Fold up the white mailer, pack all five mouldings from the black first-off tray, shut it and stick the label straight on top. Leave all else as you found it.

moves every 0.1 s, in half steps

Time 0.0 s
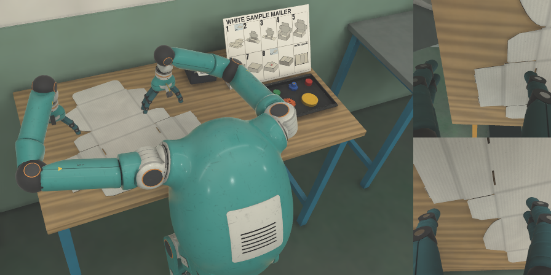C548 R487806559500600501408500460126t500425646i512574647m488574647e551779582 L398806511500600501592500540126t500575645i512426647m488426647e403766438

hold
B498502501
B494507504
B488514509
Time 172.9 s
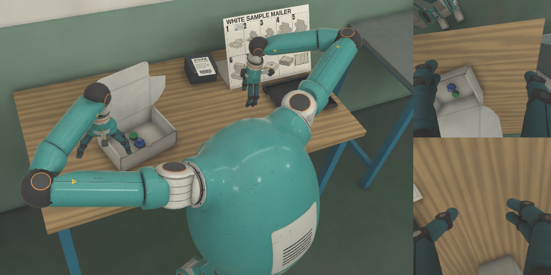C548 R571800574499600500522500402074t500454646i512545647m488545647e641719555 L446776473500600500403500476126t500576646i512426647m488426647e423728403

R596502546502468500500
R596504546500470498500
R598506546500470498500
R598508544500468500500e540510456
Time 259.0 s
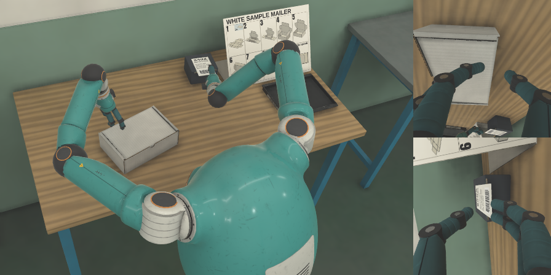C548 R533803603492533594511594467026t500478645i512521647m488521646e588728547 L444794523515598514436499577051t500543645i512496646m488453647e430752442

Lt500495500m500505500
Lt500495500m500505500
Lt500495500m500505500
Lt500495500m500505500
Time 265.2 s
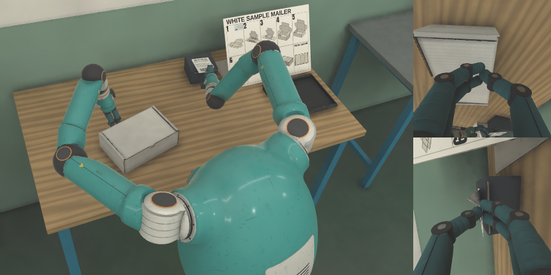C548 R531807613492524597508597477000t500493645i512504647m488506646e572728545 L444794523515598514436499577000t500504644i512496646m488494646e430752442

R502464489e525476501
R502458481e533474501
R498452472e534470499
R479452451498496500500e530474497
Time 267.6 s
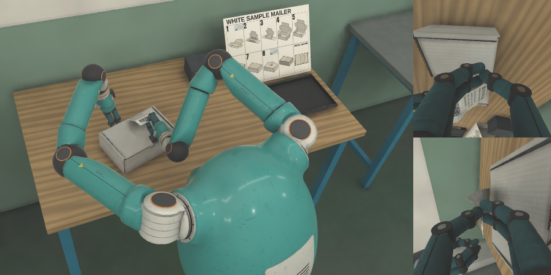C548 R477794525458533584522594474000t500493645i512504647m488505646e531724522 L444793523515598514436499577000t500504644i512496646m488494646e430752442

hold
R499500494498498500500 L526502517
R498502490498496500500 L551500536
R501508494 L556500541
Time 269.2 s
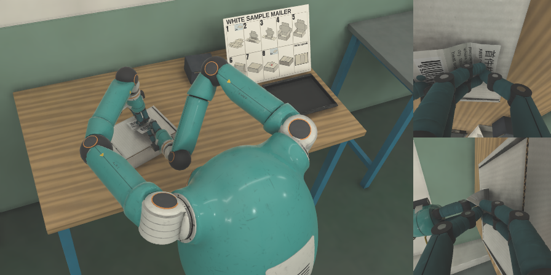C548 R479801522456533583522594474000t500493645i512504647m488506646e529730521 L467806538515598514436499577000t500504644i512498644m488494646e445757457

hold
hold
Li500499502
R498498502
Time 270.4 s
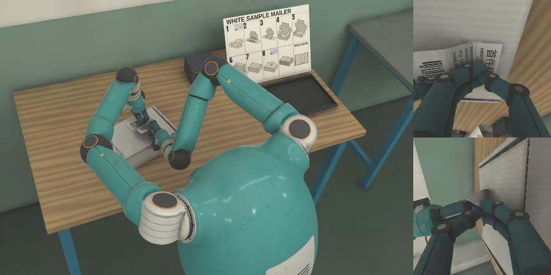C548 R479801522456533583522594474000t500493645i512504647m488506646e529730521 L468807538515598514436499577000t500500643i512499643m488497644e445757457

Rt500498500i500502500m500502500 Lt500487492i500511496m500509495
R498496502t500497500i500503500m500504500 Lt500493496i500506499m500504498
R498496502t500496500i500504500m500505500 Lt500499499i500501501m500499500
R498496502t500492500i500511499m500510500 Lt500503501i500498502m500497501
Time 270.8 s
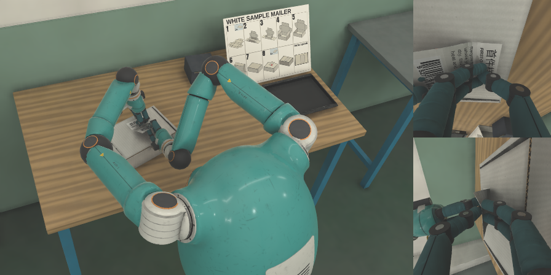C548 R479800522456533583522594474002t500490645i512508647m488509646e529729522 L468807538515598514436499577000t500502643i512499644m488496645e445757457

R500496500t500494500m500511500e494488491 Li500497502m500497501
R503496497i500506500m500510500e490482484
R507498492t500498500e490484484 Lt500496498i500501501m500502499e503514497
R513498487e490488484 Lt500487493i500508498m500510496
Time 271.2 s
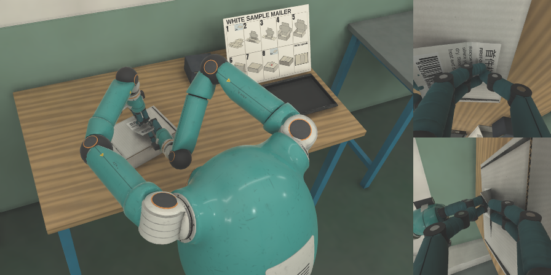C548 R479800521456533583522594474019t500484645i512518648m488520646e528726519 L467807538515598514436499577000t500504644i512498643m488494646e445758457

R524498480m500499500e492494490 Lt500479488i500515494m500516492
R536494478i500495497m500497500 Lt500480488m500515492
R556492496i500493497m500496500 Li500515493
R576486520i500492496m500495500 Li500515494
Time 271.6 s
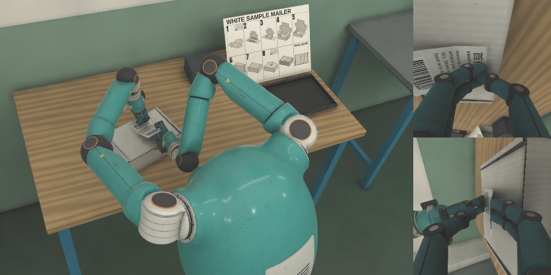C548 R487799519456533583522594474019t500483645i512518647m488519647e528725519 L467807538515598514436499577000t500500642i512499643m488497644e445758457

R583482541i500494497e546472539 Lm500514493
R580480558e556464541 Lt500482489i500514494
R576478567e572462548 Lt500483489
R568478567e583466549 Lt500488493i500509497m500509496
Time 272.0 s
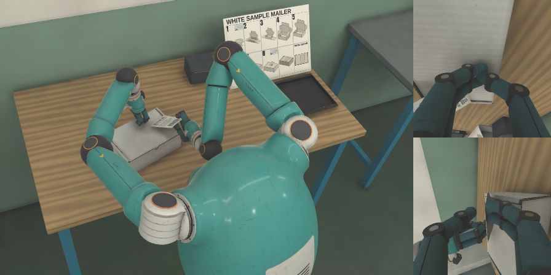C548 R505794530456534583522594474014t500483645i512513645m488516647e541718529 L467807538515598514436499577000t500500642i512500643m488497644e445758457

R542486542i500501501e556482531 Lt500494496i500504499m500504498
Lt500500499i500499501m500499500
R498502502i500502501 Lt500503501i500496503m500496501
Ri500502501 Lt500503500
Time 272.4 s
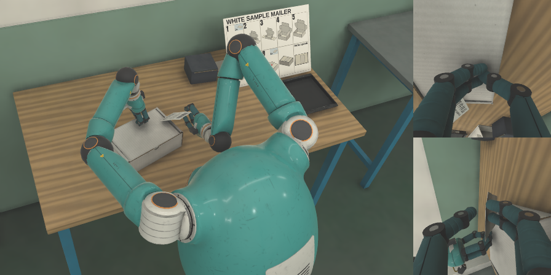C548 R510792535456534583522594474015t500483645i512514646m488516647e548716533 L467807538515598514436499577000t500503643i512499643m488495645e445758457

Ri500502501 Lt500493496i500503500m500504498
Ri500502501 Lt500484491i500510497m500513494
Lt500479488i500513494m500516492
Ri500501501
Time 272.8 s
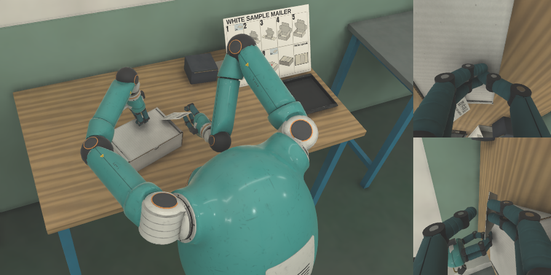C548 R510792535456533583522594474016t500483645i512516647m488516647e548716533 L468807538515598514436499577000t500501642i512500643m488497644e445758457

Li500513494
Lm500514493
hold
L496510501t500482490i500514495
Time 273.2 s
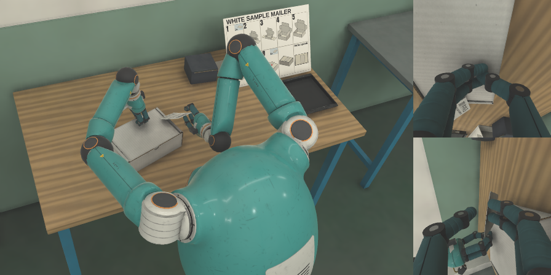C548 R510792535456533583522594474016t500483645i512517647m488516647e548716533 L468807538515598514436499577000t500500642i512500642m488497644e445758457

Ri500500499 L496498501t500485491i500511496m500511494
L500486502t500491495i500506498m500506497
L515478511t500497498i500501500m500501499
L536474523t500504501i500497502m500497501
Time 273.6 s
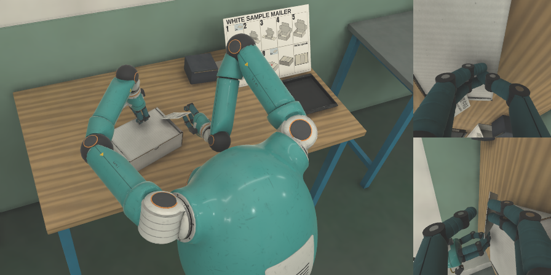C548 R510792535456533583522594474016t500483645i512516646m488516647e548715533 L468804539515598514436499577000t500501643i512499645m488496645e446757458

L557484536i500497502
L570494546m500498501
Ri500499500 L567504545
L555510535t500501500i500497501
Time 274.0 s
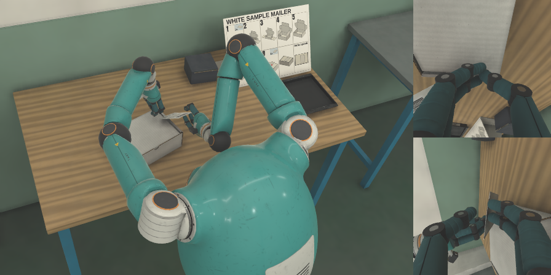C548 R510792535456533583522594474016t500483645i512516646m488516647e548715533 L482802548515598513436500577000t500504643i512498645m488493646e459753467

L535514521
L518514508t500501500
L506514501
L504514499t500501500m500501500
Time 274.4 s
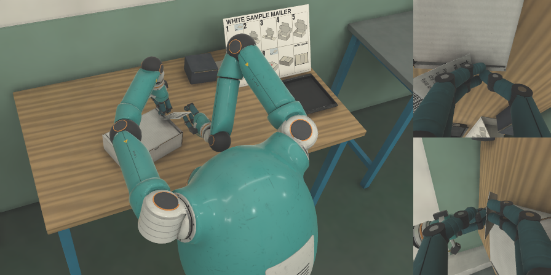C548 R510792535456533583522594474016t500483645i512516646m488516647e548715533 L487805550515598513436499577000t500504643i512497645m488493646e464753469

hold
hold
hold
hold
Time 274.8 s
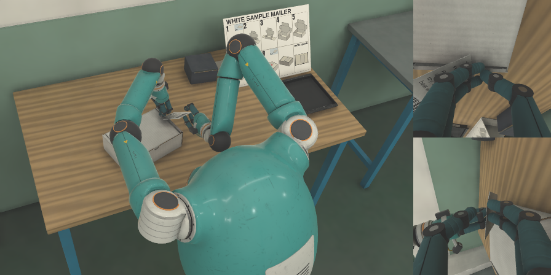C548 R510792535456533583522594474016t500483645i512516646m488516647e548715533 L488806550515598514436499577000t500505643i512495646m488494646e464754469

R500504500
R500506500i500501501 Lt500492496i500506497m500507497
R498510500 L500502500t500483490i500513493m500514493
R498514502 Lt500482489i500514492m500515492
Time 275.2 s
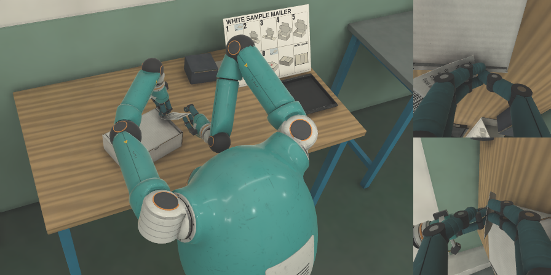C548 R510794535456534583522594474016t500483645i512517647m488516647e547717533 L488806550515598514436499577000t500502642i512497645m488497645e464754469

R498516502 Lt500490494i500508496m500508496
R498516500 Lt500497499i500503499m500502499
R498516500i500499499 Lt500504502i500498502m500497502
R498516500 Li500497501m500497501
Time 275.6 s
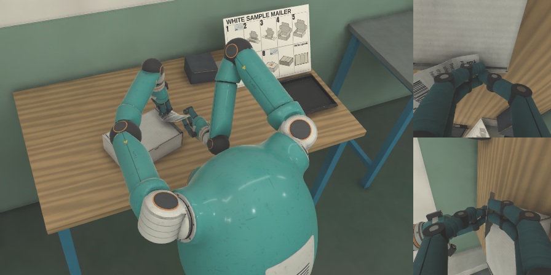C548 R509797536456533583522594474016t500483645i512516647m488516647e546720533 L488806550515598514436499577000t500503643i512496646m488495646e464754469

R500514502 Lt500503501i500498501
R500514502
R498510500
R498508500
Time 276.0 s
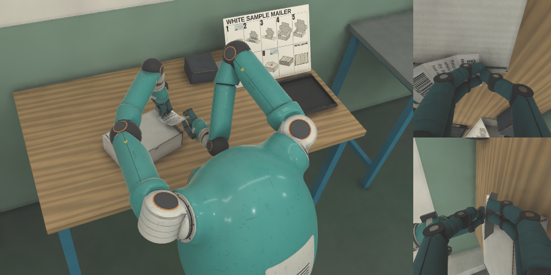C548 R509800536456533583522594474016t500483645i512515646m488516647e545723534 L488806550515598514436499577000t500505643i512495646m488494646e464754469

hold
Lm500501500
Lt500492496i500506497m500507497
Ri500501501 Lt500483490i500513493m500514493
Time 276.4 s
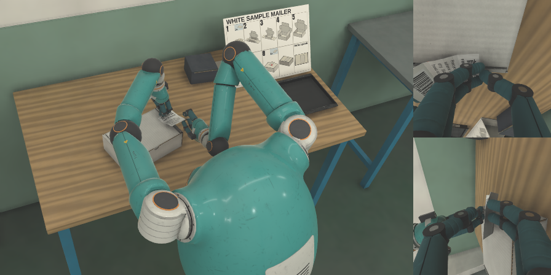C548 R509800536456534583522594474016t500483645i512515646m488516647e545723534 L488806550515598514436499577000t500503642i512496646m488495645e464754469

Lt500482489i500515492m500515492
Lt500490495i500509496m500508496
R500502498 Lt500498499i500503499m500503499
R502502498 Lt500504502i500498501m500497501
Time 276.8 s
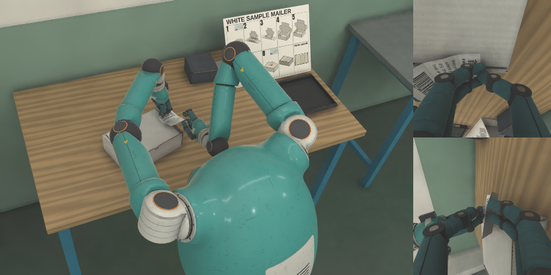C548 R509800536456534583522594474016t500483645i512516647m488516647e545723534 L488806550515598514436499577000t500502642i512497645m488496645e464754469

Lt500504501i500497501m500497501
Ri500500499 Lt500503501
R500500500
hold
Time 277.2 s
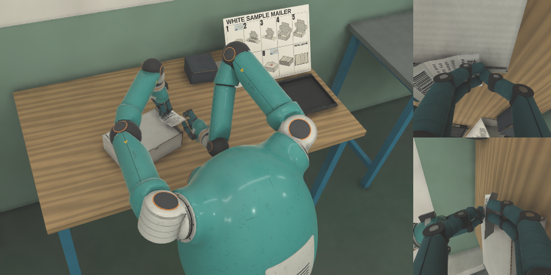C548 R510800536456534583522594474016t500483645i512516646m488516647e545723534 L488806550515598514436499577000t500505642i512496646m488494645e464754469

Li500499501
hold
L498498500m500501500
L498494502t500500501
L497492503t500495498i500504498m500504498
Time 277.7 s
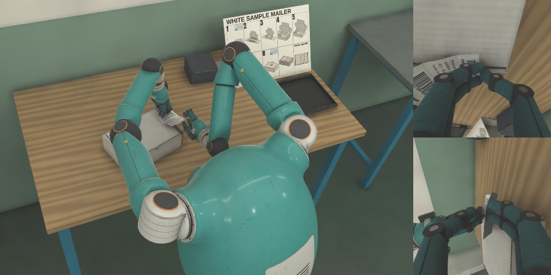C548 R509800536456534583522594474016t500483645i512516646m488516647e545723534 L487805551515598514436499577000t500505643i512495647m488494646e464753469

R498496498i500500501 L497492505t500486493i500511494m500511495
R495496495 L497494505t500486492i500512494m500512495
R492496492e488496490 L498496502t500494497i500506497m500506498
R490496490 Lt500501500i500501500m500500501
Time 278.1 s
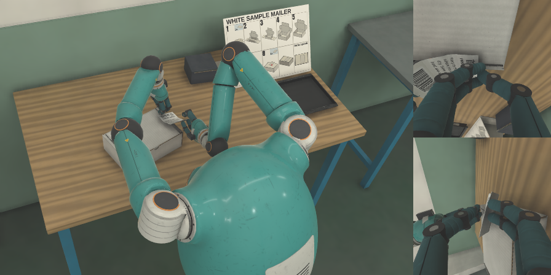C548 R508800535456534583522594474016t500483645i512516647m488516647e544723533 L487804551515598514436499577000t500502642i512497645m488496645e465752470

R486496491 L498500500t500503502i500498501m500498501
R485498489
R487500488
R487500488i500499499 Lt500501500
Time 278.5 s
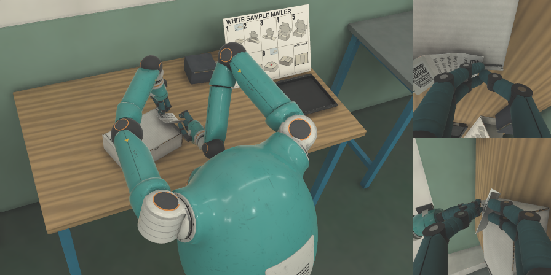C548 R506799532456534583522594474016t500483645i512516647m488516647e542723531 L486804551515598514436499577000t500504643i512495646m488494646e465752470

R485500489
R490500490
Li500501500
R498500500i500501500 Lt500500501
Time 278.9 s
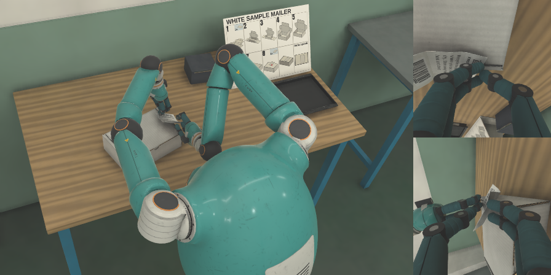C548 R503799530456534583522594474016t500483645i512515646m488516647e540724530 L486804551515598514436499577000t500504643i512495646m488494646e465752470

hold
hold
hold
L492478502
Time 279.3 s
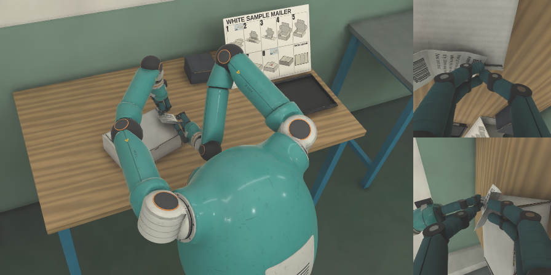C548 R503799530456534583522594474016t500483645i512516646m488516647e540724530 L487804551515598514436499577000t500504644i512495647m488494646e465752470

R500498500 L484458502
R500486500 L466454487t500499500
R500472500502500500500i500500501 L446464469
R496456501502500498500e513458495 L430474450
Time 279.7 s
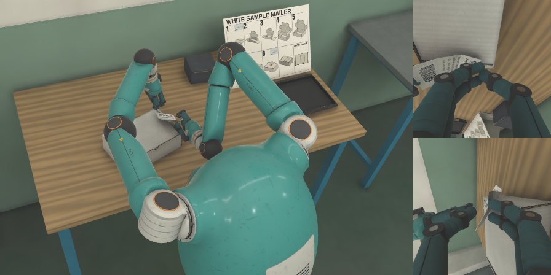C548 R503796531456533583522594474016t500483645i512517647m488516647e541721530 L479795548515598514436499577000t500503644i512495647m488494646e458749467

R495448503503502495500e515448493 L423484439i500502499
R488446503505502495500e512448489 L422494433
R480450502507502492500i500498499e507456486 L423502429
R461460500508504490500i500497499e491466477 L422502425
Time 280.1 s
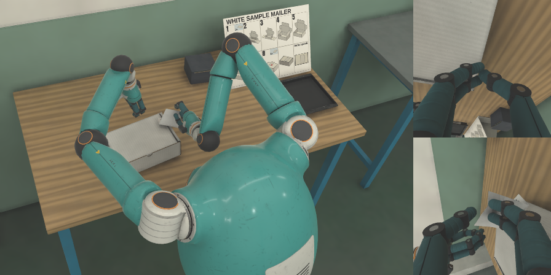C548 R501785531458532585526594477017t500483645i512518648m488516647e544710528 L462793534515598514436499577000t500503644i512495647m488494646e440751454

R441474495508504490500e473482471 L427502430500498498500
R427488483510504488500i500497499e453500461 L454504457
R425498476510504488500i500499499e438500444
R437504475507502492500e443494439
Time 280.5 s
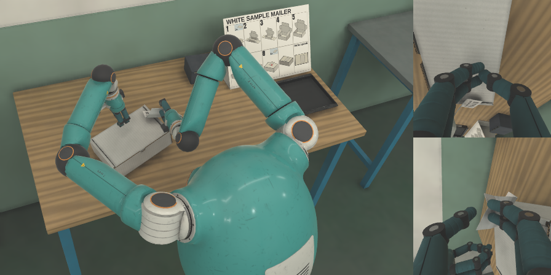C548 R486781528464530589534592482016t500483645i512516647m488516647e534709519 L452794524516598514435499576000t500503644i512495647m488494646e431754444

R452504478503500495500e461498453
R470504484502500498500
R484502491
hold
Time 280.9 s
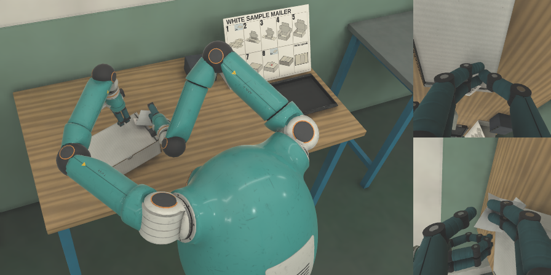C548 R479782525465529589536592484016t500483645i512516646m488516647e528709512 L452794525516598514435499576000t500503644i512495647m488494646e432753444

R498500500
hold
hold
Lt500499500
